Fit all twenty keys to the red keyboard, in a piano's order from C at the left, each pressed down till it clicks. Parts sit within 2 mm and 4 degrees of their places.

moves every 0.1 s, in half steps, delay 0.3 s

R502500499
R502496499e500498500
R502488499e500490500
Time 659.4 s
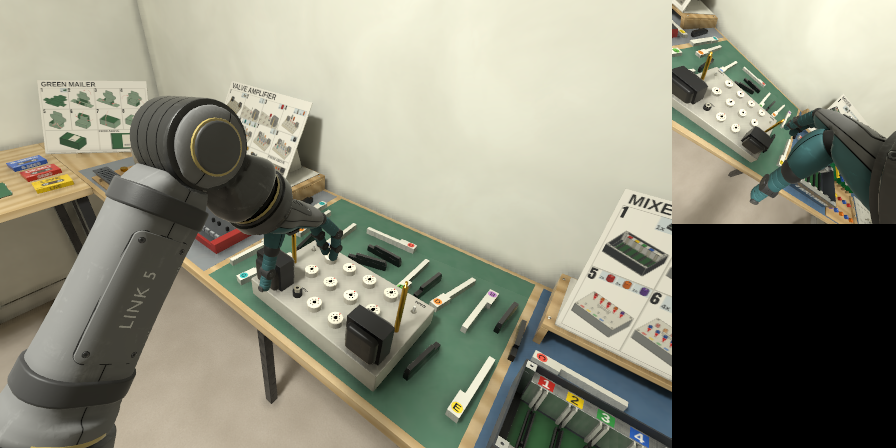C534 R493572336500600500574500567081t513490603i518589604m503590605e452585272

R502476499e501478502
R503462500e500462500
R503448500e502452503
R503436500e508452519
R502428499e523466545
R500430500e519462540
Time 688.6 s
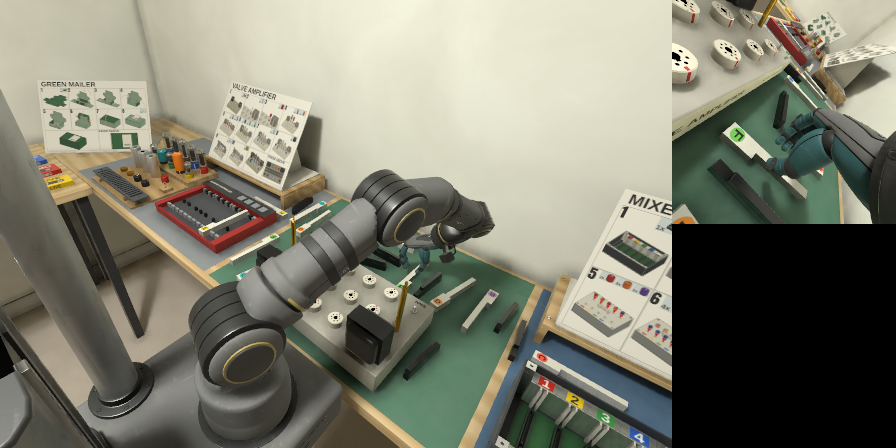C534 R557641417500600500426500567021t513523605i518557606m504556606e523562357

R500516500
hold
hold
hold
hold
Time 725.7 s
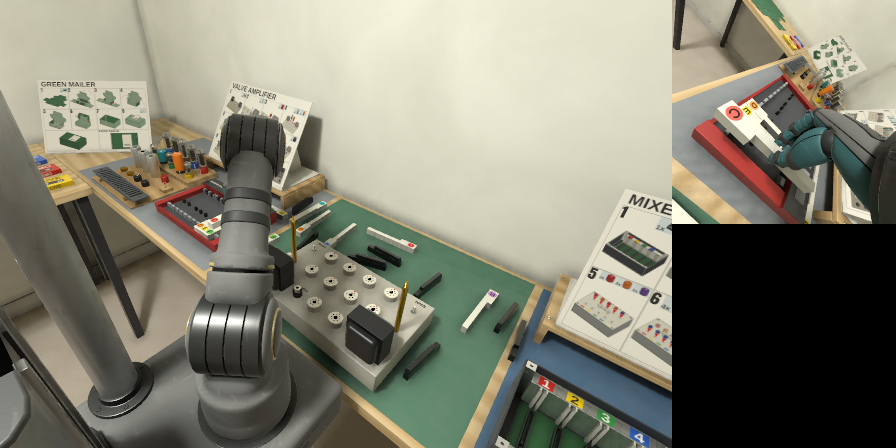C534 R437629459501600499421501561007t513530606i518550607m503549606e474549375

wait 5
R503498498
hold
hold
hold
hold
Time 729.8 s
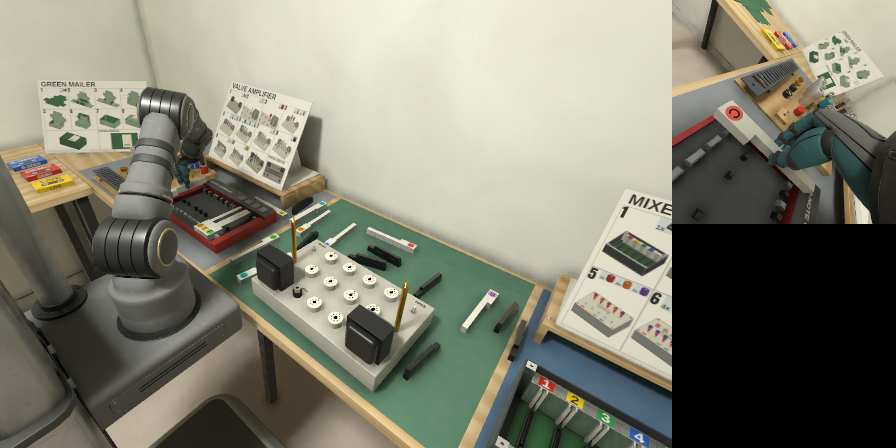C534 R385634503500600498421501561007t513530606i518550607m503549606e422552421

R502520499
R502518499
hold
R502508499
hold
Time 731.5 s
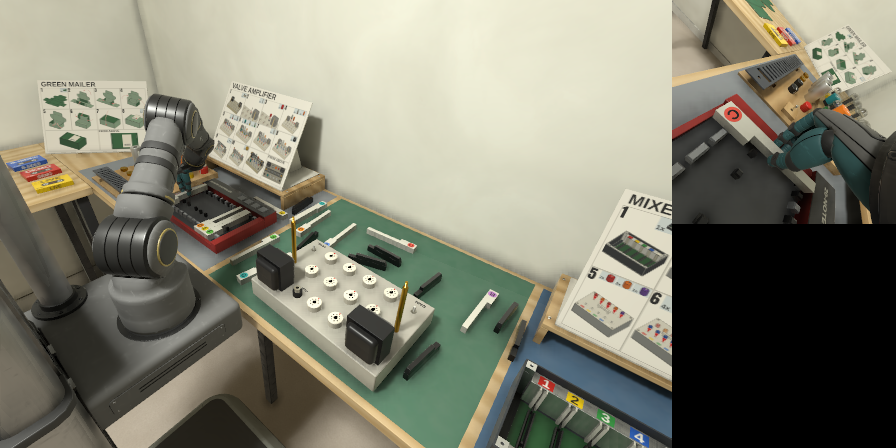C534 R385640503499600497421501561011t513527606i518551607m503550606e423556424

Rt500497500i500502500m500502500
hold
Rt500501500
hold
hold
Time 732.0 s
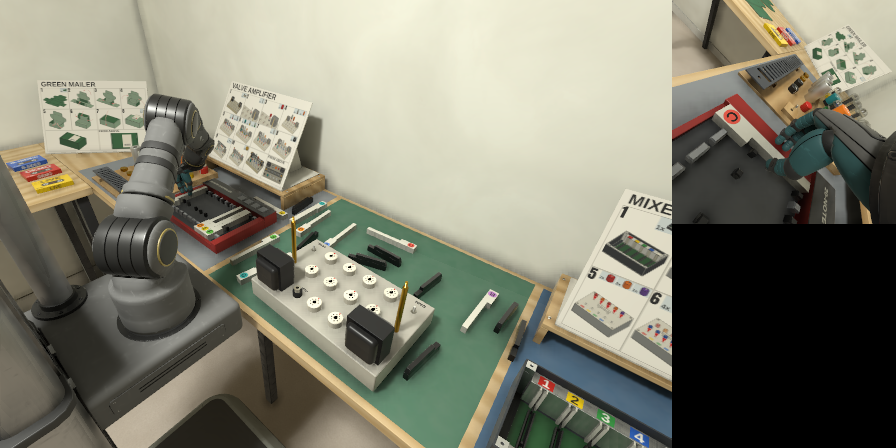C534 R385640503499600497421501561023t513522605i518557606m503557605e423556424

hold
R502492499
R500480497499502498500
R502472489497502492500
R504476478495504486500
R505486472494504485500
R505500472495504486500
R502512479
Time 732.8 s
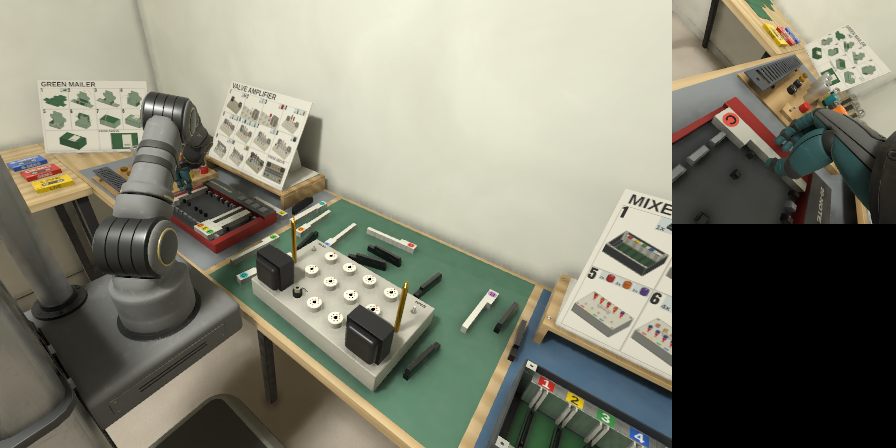C534 R385638503501600496422503562021t513522605i518556606m503556605e422554423

R503522488498502494500
R501524494
R502522499
R502518499
Ri499500500
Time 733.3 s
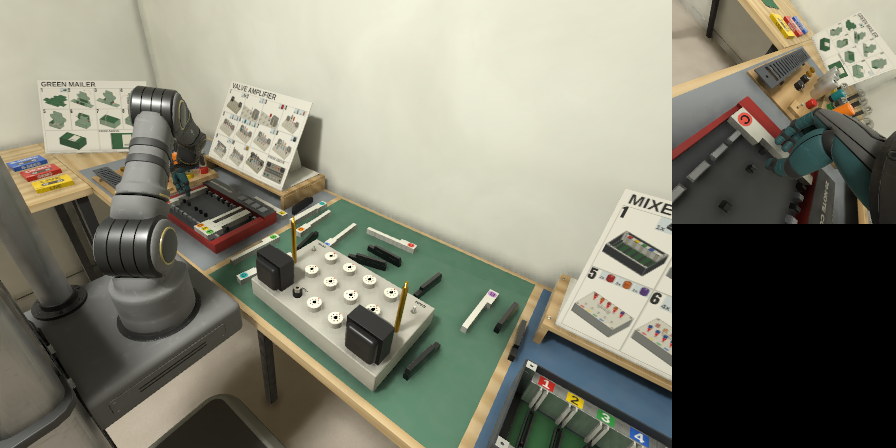C534 R386639499508599494423510563021t513522605i518556606m503556605e419551420

hold
hold
Ri500502500
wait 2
R503502498i500503501
R502492499500500500500
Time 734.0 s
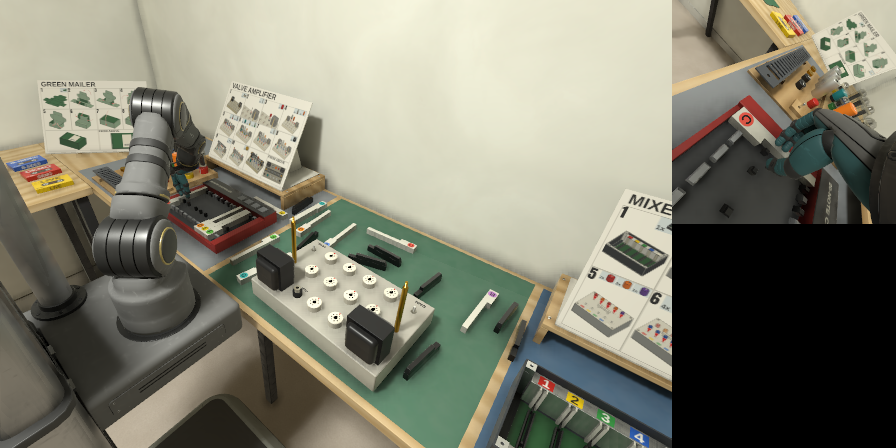C534 R385640499508600494423509564020t513522605i518554605m503555605e419552421

R504478499i500503501m500501501
R512468496i500503501
R538468488i500501500
R571478476501500502500i500499500
R618490462
R658496449502500503500
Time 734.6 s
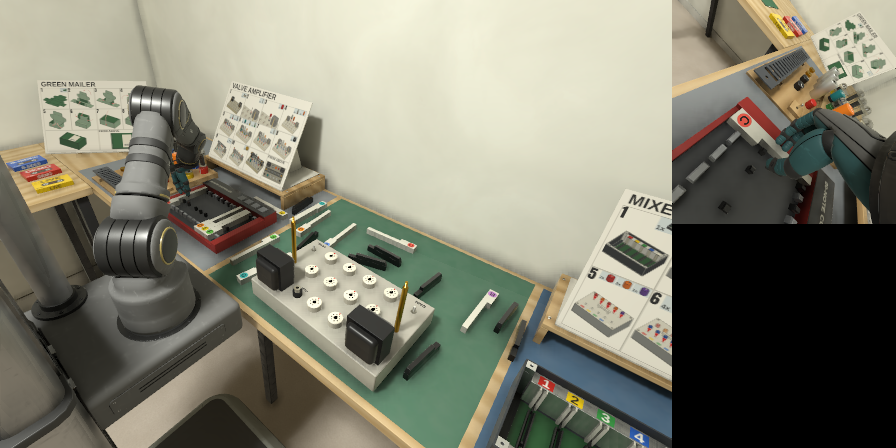C534 R385638499508600494423509564022t513522605i518557606m503557606e419551420

R686498440502498503500e585468454
R700498433502498503500e585474451
R706498431502498503500e579482453
R708500430502498503500
R711498430502498503500
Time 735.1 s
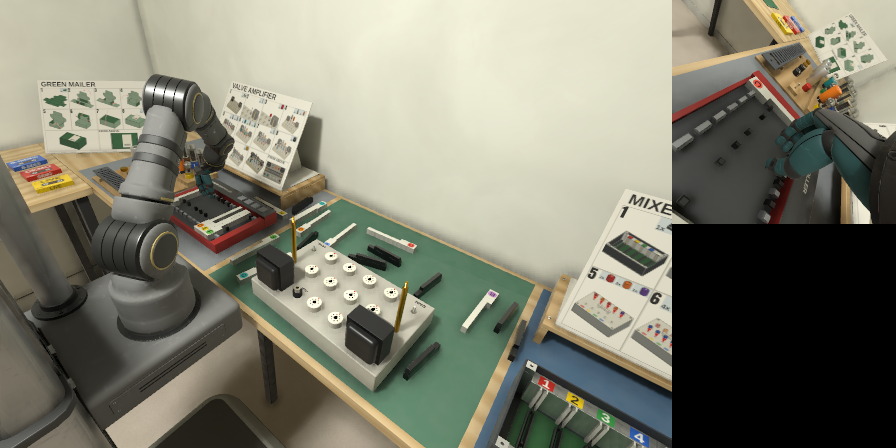C534 R411636491506600496423507563022t513523605i518556606m503557606e430545414

R709500431502498503500
R711500430502498503500
R711500430502498503500
R711500430501498504500
R709500431501498504500
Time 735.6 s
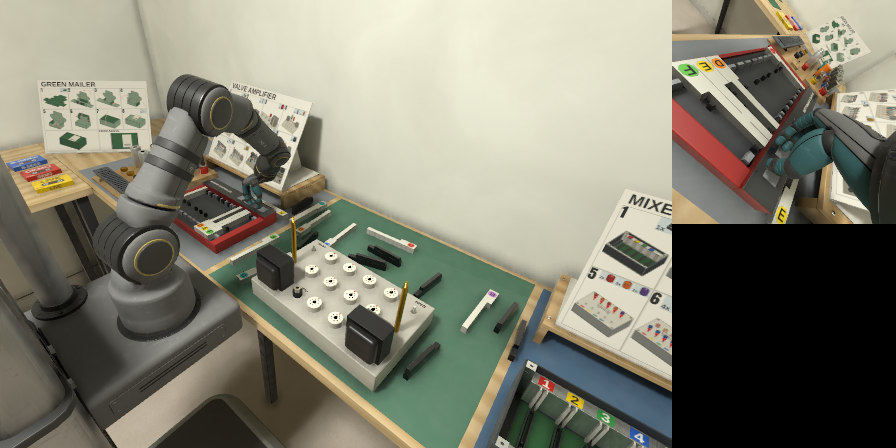C534 R446635479504600498422505563022t513523605i518556606m503557606e446543405

R705500432502498503500
R694500434502498503500
R666502443
R629504454501498502500
R582516471
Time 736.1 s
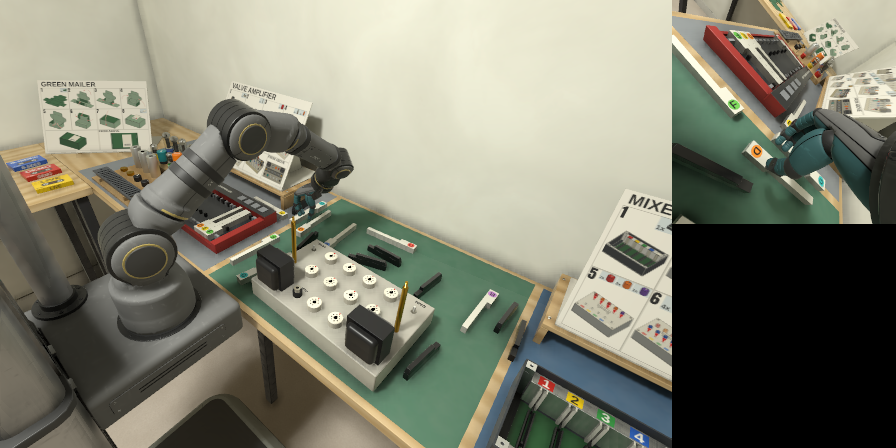C534 R490635465501600499421501561022t513523605i518556606m503557606e462552402

R546526485
R520524493
R507516500
hold
R500502500
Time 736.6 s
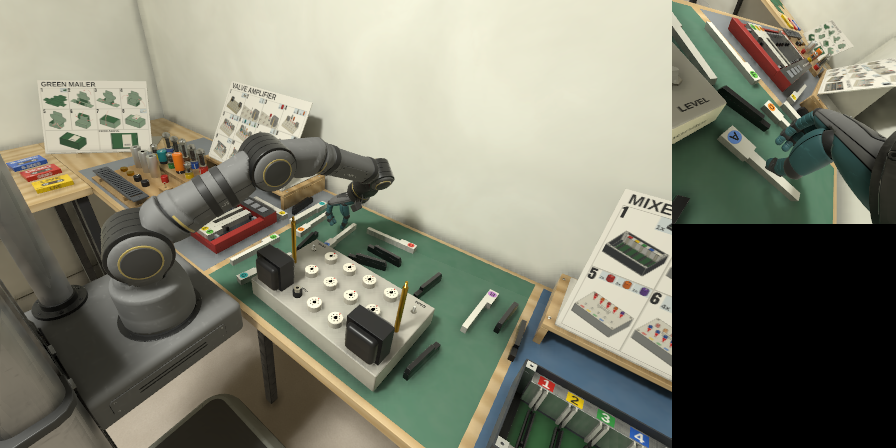C534 R510637458500600500420500561022t513523605i518556606m503557606e473566401

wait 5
R498500501
hold
hold
hold
hold
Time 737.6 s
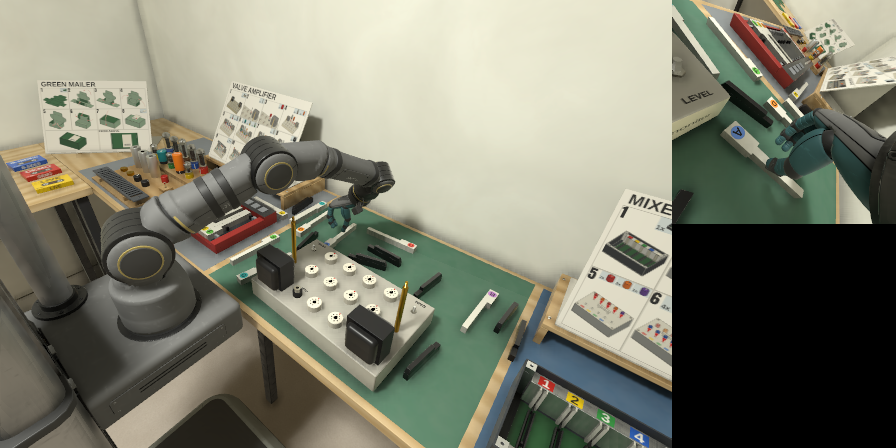C534 R511639458500600500421500561022t513523605i518556606m503557606e474567401

R500516500
R500532500500498500500
R500544500
R500546500
R500538500
R500528500
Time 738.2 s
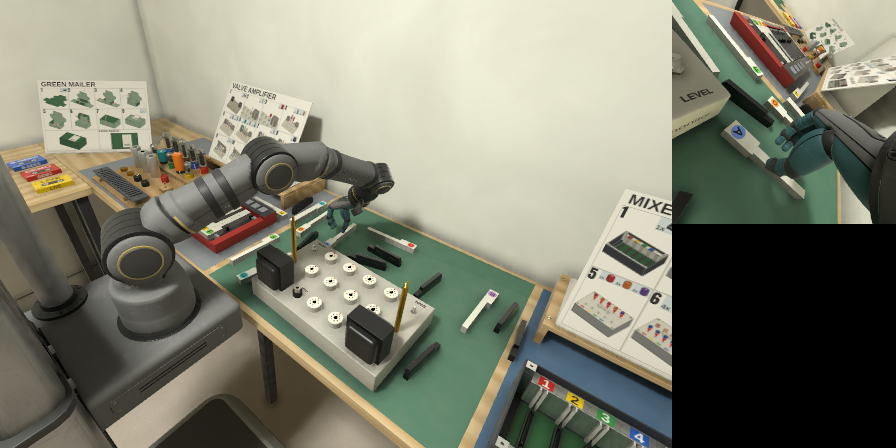C534 R510641458500600500420500561022t513523605i518556606m503557606e474568401

hold
hold
R500502500
hold
hold
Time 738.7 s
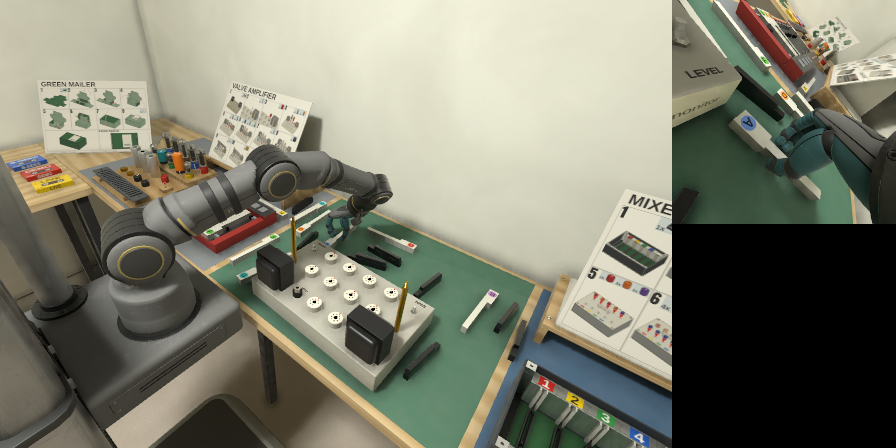C534 R510648458500600500420500560022t513523605i518556606m503557606e475572402

Rt501512499i501494500m500492499
hold
Ri500493500m500493500
Rt500507499i499493499m500494500
Rt500512498i499492499m500492499
Rt501517496i499491498m501490497
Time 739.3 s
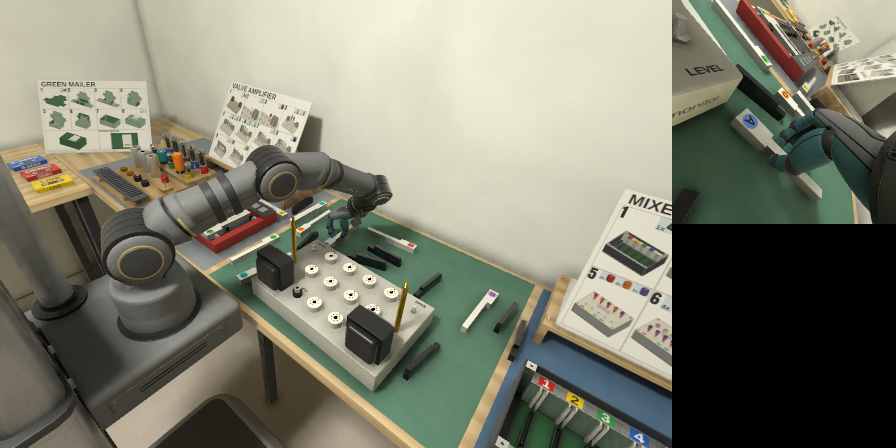C534 R510649459500600500420500560010t514530605i518553606m503552605e475572402

Rt501521493m501490495
Rt500519493
Rt499517494m500491495
hold
hold
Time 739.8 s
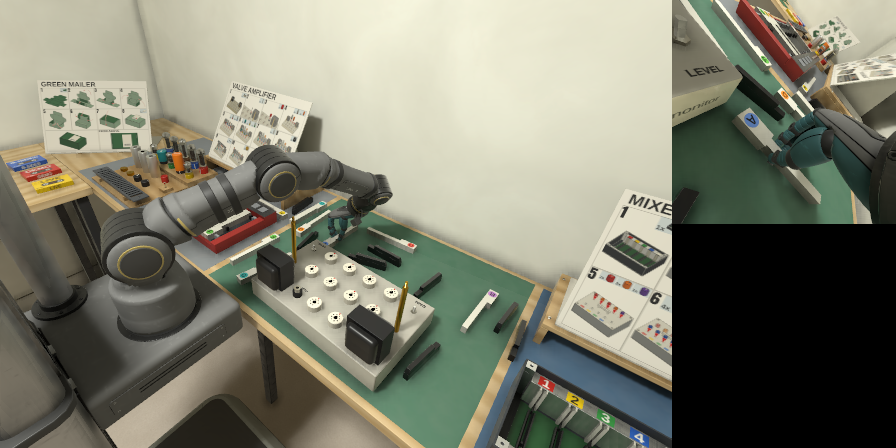C534 R510648458500600500420500560007t513530606i518550607m503549606e475572402

R500486500e493492505
R500466500
R498428501
R493398500
R472396505
R444414511
R401446520
R361472529500498500500
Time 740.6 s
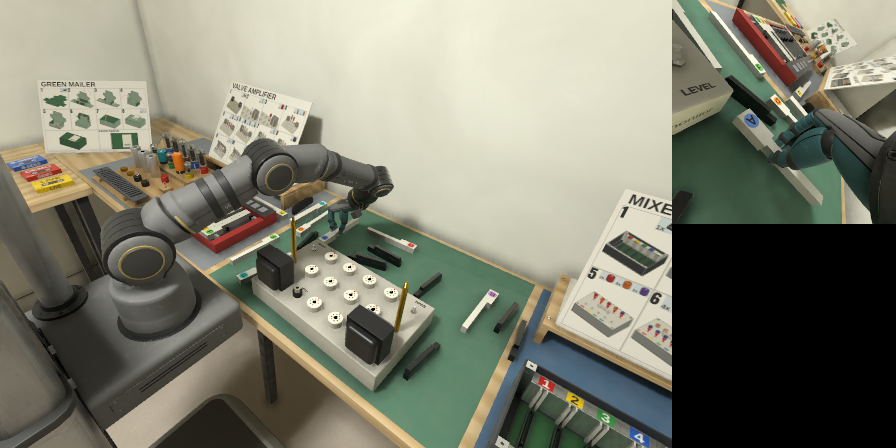C534 R510643459500600500420500560007t513530606i518551607m503549606e473568402

R328488535
R306496538
R297498540498498501500
R293500540498496501500
R293500540
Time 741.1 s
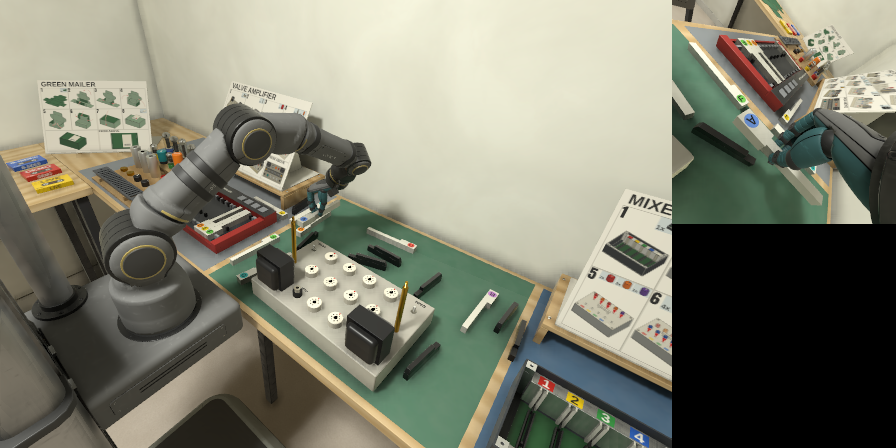C534 R495629462500600500420500560007t513530606i518551607m503549606e463551400

R293500540
R293500540498498501500e425470509
R294500539
R300498537500498500500
R314498535500498500500
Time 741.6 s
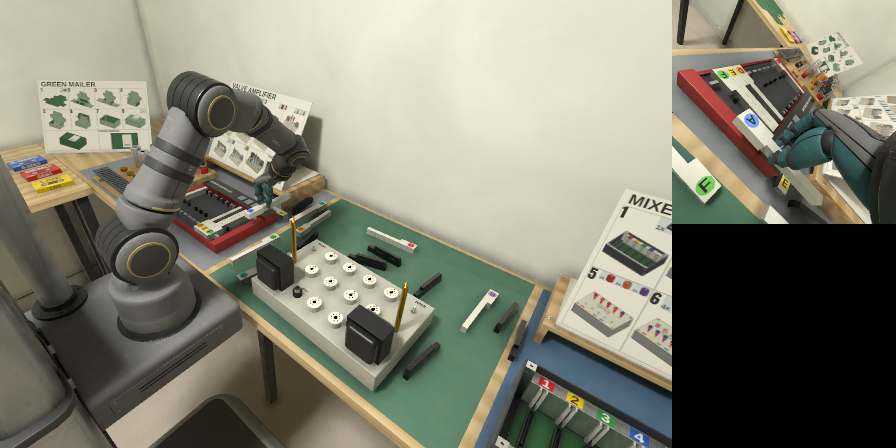C534 R457629470500600500419501559007t513530606i518551607m503549606e448540399

R343500529
R381504524
R426514514
R461524508
R485522503
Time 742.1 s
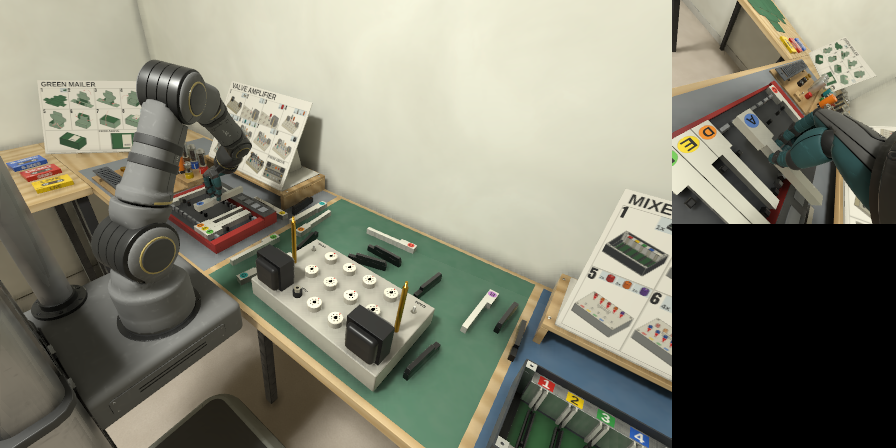C534 R415629478501600499418501557007t513530606i518551607m503549606e436537402

hold
hold
hold
hold
hold
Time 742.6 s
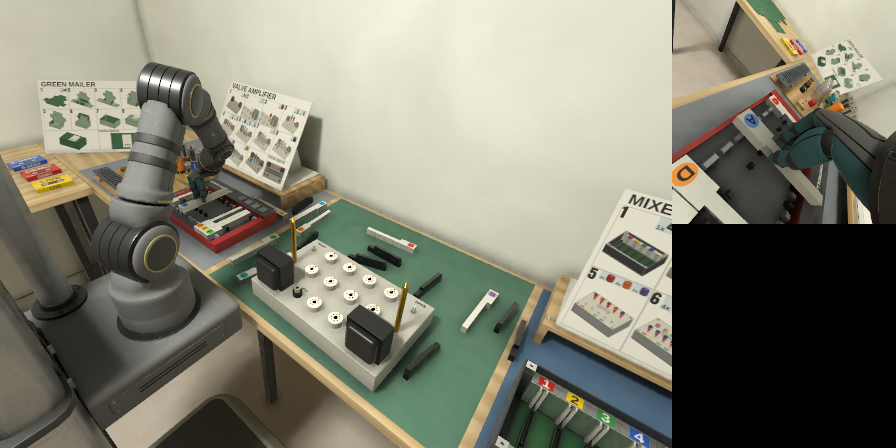C534 R406633480501600499418501557007t513530606i518551607m503549606e434539406

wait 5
R503500498
hold
hold
R503498500
hold
hold
hold
R502508499498498501500
R500520497495496503500
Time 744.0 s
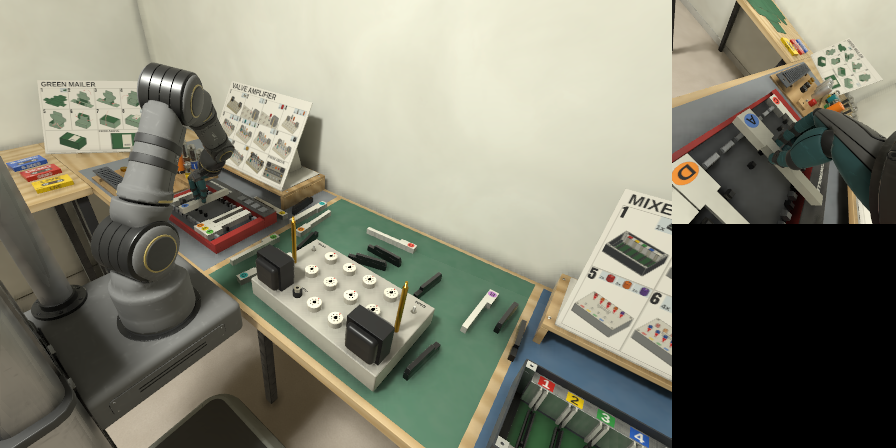C534 R406633480501600499418501557007t513530606i518551607m503549606e434539406

R500528497
R500530497
R502528499
R502524499
R502520499
hold
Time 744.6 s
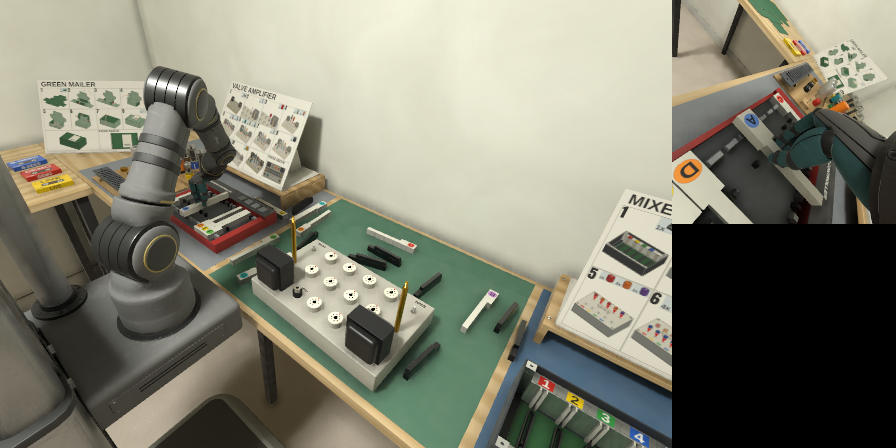C534 R406637480499600497417501556007t513530606i518551607m503549606e435541408

R502508499
hold
hold
hold
hold
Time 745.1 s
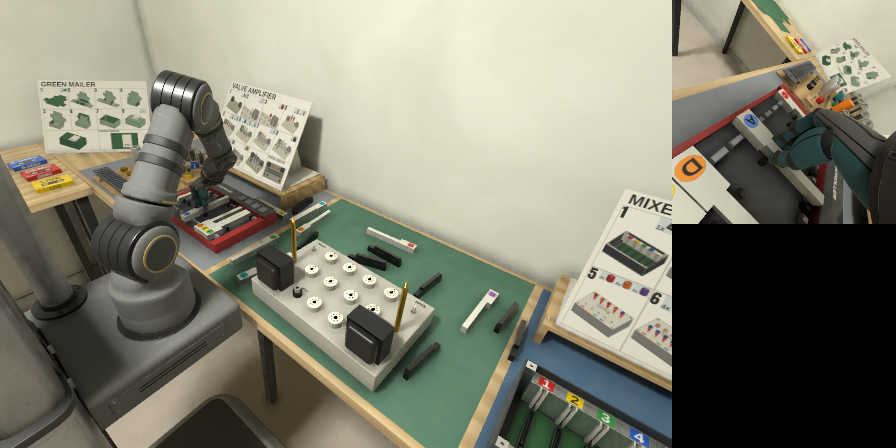C534 R406640480499600497417501556007t513530606i518551607m503549606e436543410

Rt499503499i500496499m500499500
Rt500499500i500499500m500499500
Ri500501500m500501500
Rt500499500i500502500m500502500
Rt500499500i500503500m500502500
Rt500498500i500503500m500503500
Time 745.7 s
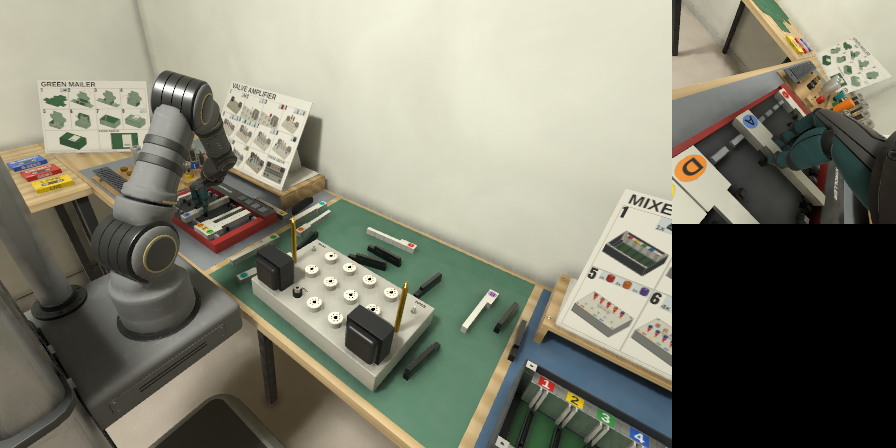C534 R406641480499600497417501556009t513529606i518551607m503550607e436543410

Rt500493499i500506499m500507499
Rt499494499i500503499m500505499
Rt499497499i500501499m501502499
hold
hold
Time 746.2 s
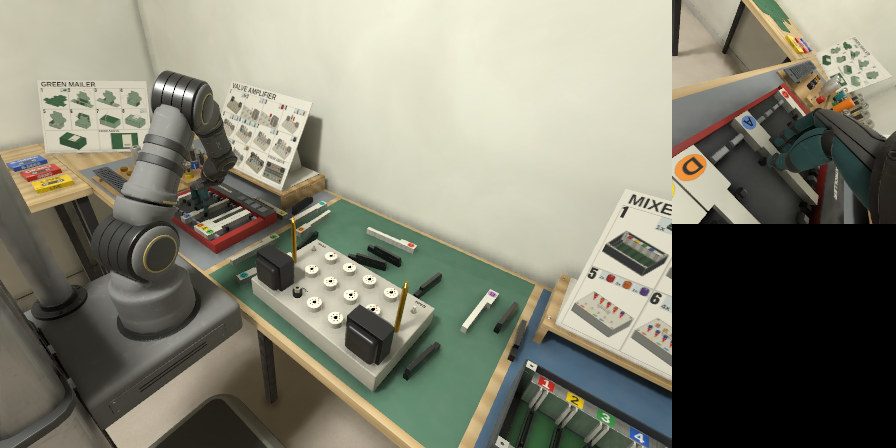C534 R406641480499600497417501556015t513527606i518554607m503553607e436543410

hold
Ri500499500
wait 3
R502492499
R502480499499502498500
R508474497497508492500
R517478493495512486500
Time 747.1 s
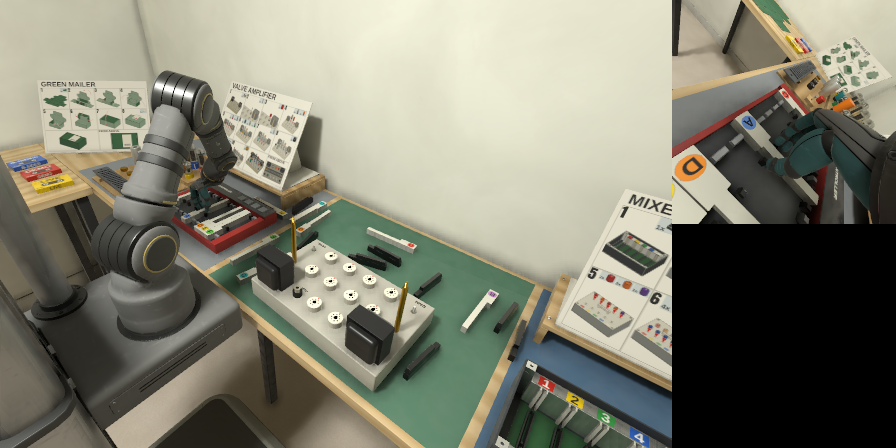C534 R406641480499600497417501556021t513523605i518555606m504556605e436543410

R521488492496514484500
R521502492495512486500
R516510496497510490500
R510518497
R506520498
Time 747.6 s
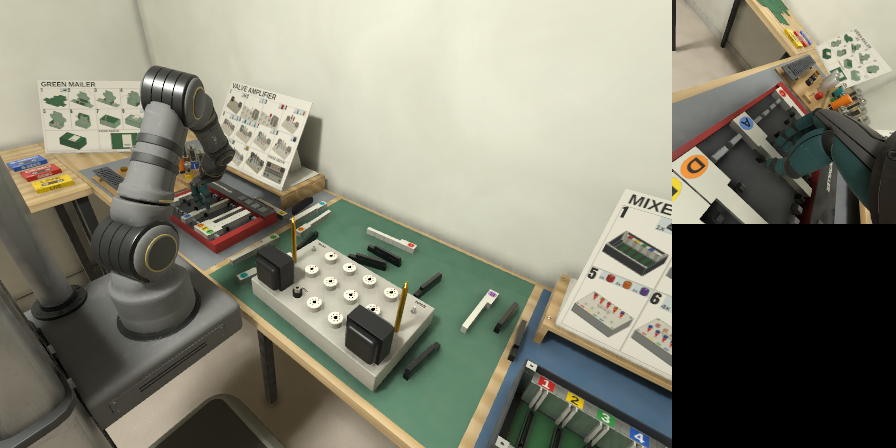C534 R407637479504600495420506560021t513523605i518555606m504556605e433540407

R503522498
R502518499
Ri500501500
hold
Ri500502500
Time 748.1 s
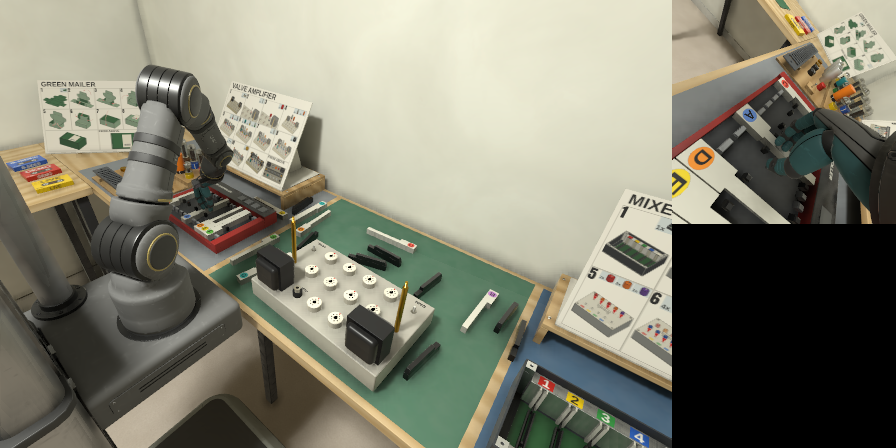C534 R409640479508599494423511563020t513523605i518555606m504556605e432540408

Ri500503500
Ri500503501m499501501
hold
R505506497i500505502m499502501
R503498498500500500500
R503488500i501505502m500502501
R504474499
R522468499i501504501
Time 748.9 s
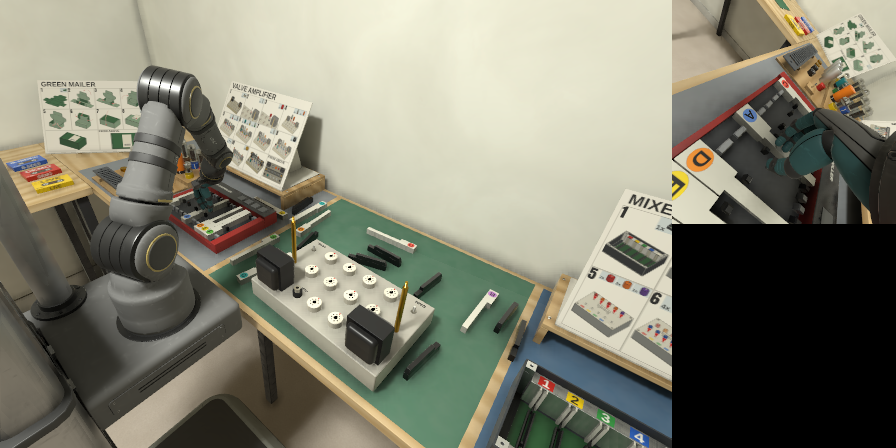C534 R409640479508600494423510563019t513523605i517554604m503555605e432540408

R552472497501500502500i500499500m500499500
R596482497502498503500i499498499
R644492498i499497499
R681496495503498505500
R707498494505496507500e574528501
